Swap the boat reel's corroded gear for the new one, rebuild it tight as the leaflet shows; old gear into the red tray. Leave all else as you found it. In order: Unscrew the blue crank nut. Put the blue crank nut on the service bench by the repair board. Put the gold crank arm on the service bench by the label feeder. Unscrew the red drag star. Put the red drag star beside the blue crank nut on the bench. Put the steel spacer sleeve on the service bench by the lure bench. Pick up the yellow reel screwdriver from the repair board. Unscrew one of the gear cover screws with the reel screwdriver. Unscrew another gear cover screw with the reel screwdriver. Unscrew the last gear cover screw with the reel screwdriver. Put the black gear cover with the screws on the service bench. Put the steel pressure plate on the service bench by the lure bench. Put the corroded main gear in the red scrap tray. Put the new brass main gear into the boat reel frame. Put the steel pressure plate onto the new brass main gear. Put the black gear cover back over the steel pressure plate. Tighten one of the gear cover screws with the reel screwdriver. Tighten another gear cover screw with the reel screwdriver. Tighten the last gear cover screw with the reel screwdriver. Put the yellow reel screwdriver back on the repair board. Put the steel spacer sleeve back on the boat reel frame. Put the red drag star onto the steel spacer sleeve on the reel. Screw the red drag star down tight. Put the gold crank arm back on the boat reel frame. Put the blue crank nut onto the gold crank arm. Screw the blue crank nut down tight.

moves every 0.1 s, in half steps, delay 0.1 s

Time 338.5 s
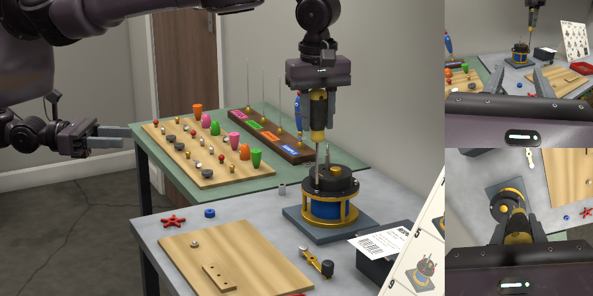C521 R537612575500600499400500506033e498533516 L443626611598499479479500402049e302606624

R498506500502616500500
R498506500502616498500e500502500
R498506500502616498500
R500506500502618500500e500500500
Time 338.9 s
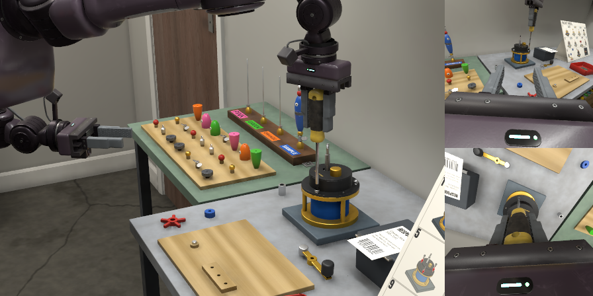C521 R537612575500600500432500573033e498533515 L443626611598499479479500402049e302606624

R500506500502618500500
R498506500500608498500
R498506500500568498500e499502496
hold
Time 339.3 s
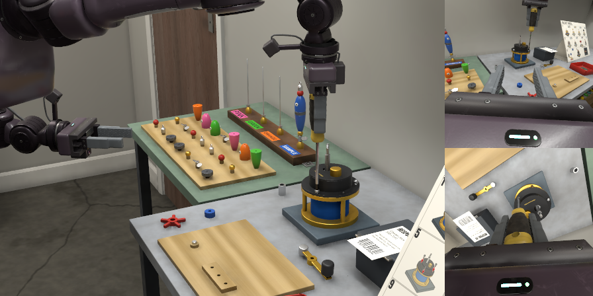C521 R537612575500600499516501599033e498533516 L443626611598499479479500402049e302606624

hold
hold
R498498500502502500500e498494500
R498490500502494500500e496486499
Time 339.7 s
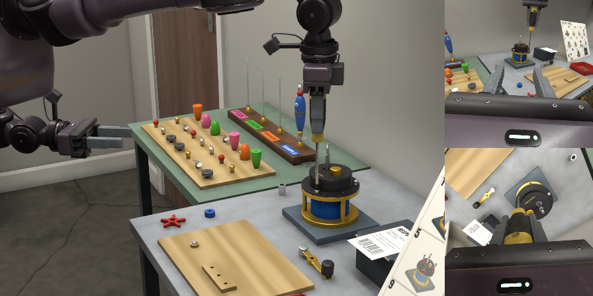C521 R537612575500600500521500598033e498532515 L443626611598499479479500402049e302606624

R498488502500452498500e498486502
R496490501500408498500e500490502
R494496501500390500500e500492502
R496498501500386500500
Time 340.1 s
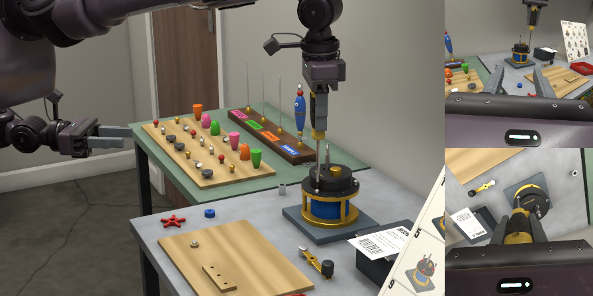C521 R538611575500600500485500599033e497530515 L443626611598499479479500402049e301606624

R496498501500386500500
R496498499500386500500e499490504
R496496499500386500500
R496496499500386500500
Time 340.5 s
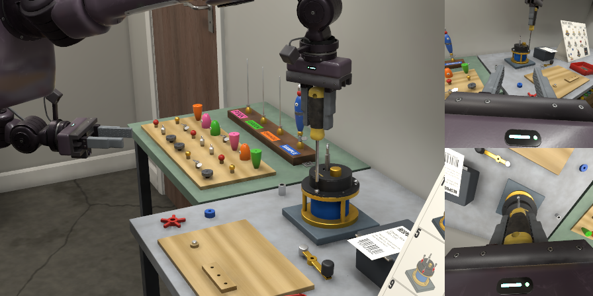C521 R537611575499600500410499543033e497529516 L443626611598500479479500402049e301606624

R496498499500384500500e499490504
R496498499500384498500
R496496499500386498500
R494498497500386500500
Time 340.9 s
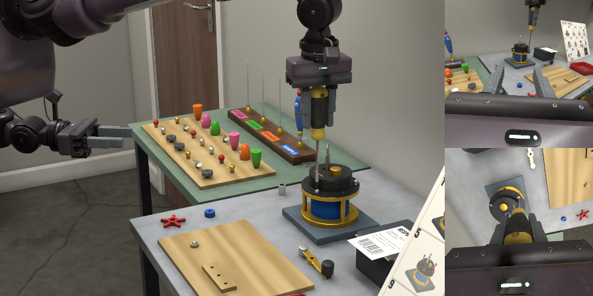C521 R537611575500600500409500458033e497528516 L443626611598499479479500402049e301606624

R496498499500386500500
R496498499500384500500
R496496499500384500500
R496496497500386500500
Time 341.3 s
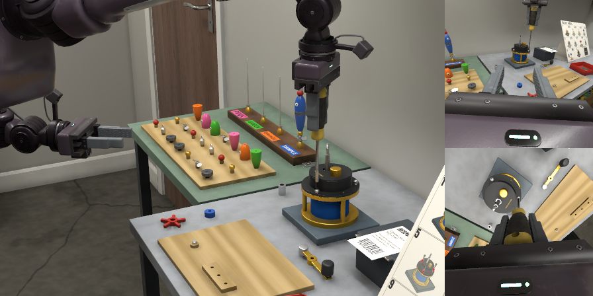C521 R537611575500600500463500407033e497527516 L443626611598499479479500402049e302606624

R498498498500386498500
R498498498500384498500
R498498500500384500500
R498498500500386500500e504510503
